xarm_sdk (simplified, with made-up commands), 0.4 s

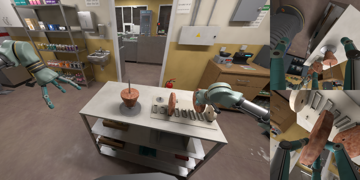R 594 -462 227, 66 -28 -70, 28 95 -12, 14, tips 0 -25 145, 8 8 141, -1 8 143. L 545 349 333, -1 -37 -93, 76 60 -25, 142, tips 0 82 147, 71 -41 147, -71 -41 147. Base. Camera 114 -6 650, 82 -4 -57, -5 -100 0
right.set_servo_cartesian([594.0, -461.5, 227.2, -170.3, 44.6, 170.6])
right.set_gripper_position(85)
right.move_thumb(0.0, -25.4, 145.1)
right.move_index(8.3, 8.3, 141.2)
right.move_middle(-1.3, 8.2, 142.5)
left.set_servo_cartesian([544.6, 349.3, 333.1, -165.1, 16.3, 132.2])
left.set_gripper_position(850)
left.move_thumb(0.0, 82.0, 146.6)
left.move_index(71.1, -41.0, 146.5)
left.move_middle(-71.1, -41.0, 146.5)
base.move(0.0, 0.0, 0.0)

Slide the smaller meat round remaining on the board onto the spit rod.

right.set_servo_cartesian([614.1, -372.6, 268.2, -145.3, 49.5, 200.4])
right.set_gripper_position(124)
right.move_thumb(0.0, 6.5, 127.1)
right.move_index(-17.5, -10.5, 117.8)
right.move_middle(25.0, -13.8, 112.4)
left.set_servo_cartesian([545.2, 350.0, 332.4, -165.0, 16.4, 132.2])
